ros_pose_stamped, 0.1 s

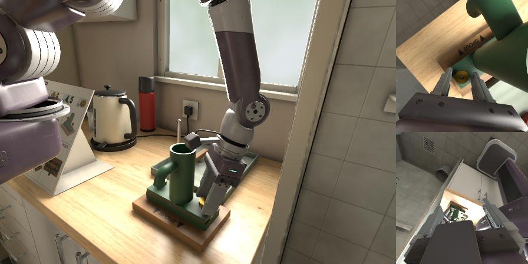R 342 -111 324, 3 43 -90, -80 -53 -28, 94. L 323 387 72, -23 -21 -95, -68 73 0, 46. Base. Camera 493 44 375, -47 81 -35, 85 52 6
right_pose: {position: {x: 0.3423, y: -0.1111, z: 0.3237}, orientation: {x: -0.870, y: 0.440, z: 0.087, w: 0.205}}
right_gripper: {position: 0.0940}
left_pose: {position: {x: 0.3229, y: 0.3871, z: 0.0723}, orientation: {x: 0.362, y: -0.919, z: 0.056, w: 0.145}}
left_gripper: {position: 0.0461}
base: {forward: 0.0000, left: 0.0000, turn_left: 0.000}

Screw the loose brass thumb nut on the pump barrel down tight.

right_pose: {position: {x: 0.3428, y: -0.1114, z: 0.3234}, orientation: {x: -0.870, y: 0.440, z: 0.087, w: 0.206}}
left_pose: {position: {x: 0.3231, y: 0.3870, z: 0.0722}, orientation: {x: 0.280, y: -0.947, z: 0.043, w: 0.150}}
left_gripper: {position: 0.0222}
base: {forward: 0.0001, left: 0.0001, turn_left: 0.000}
